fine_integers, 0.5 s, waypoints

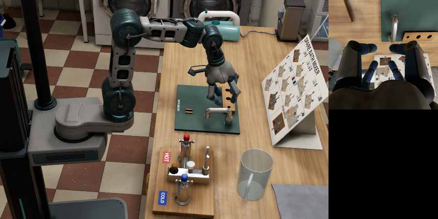R 620 -7 189, 31 -1 -95, 79 56 25, 52, tips 0 -36 157, 35 0 157, 0 35 157, -36 0 157. Base. Camera 187 -1316 1221, 12 77 -63, 99 -13 3
62018,-692,18869,13414,25204,1948,5233,0,-3596,15725,3541,0,15721,0,3537,15717,-3571,0,15729,0,0,0

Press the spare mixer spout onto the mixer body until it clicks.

66126,3465,12769,14463,27253,374,5140,0,-3601,15722,3579,0,15708,0,3626,15676,-3607,0,15723,5,0,-3
